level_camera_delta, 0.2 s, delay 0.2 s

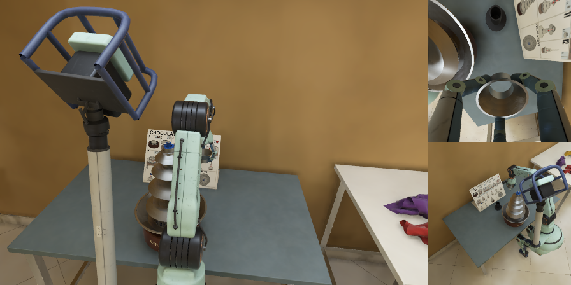R -25 634 1046, 2 100 3, 81 -3 59, 42, tips 0 -25 146, 26 15 146, -26 16 146. Base. Camera 913, 2 47 88, 100 -4 0

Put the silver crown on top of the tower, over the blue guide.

R501476500500500500486t500520491i474485487m527485487 B500500500
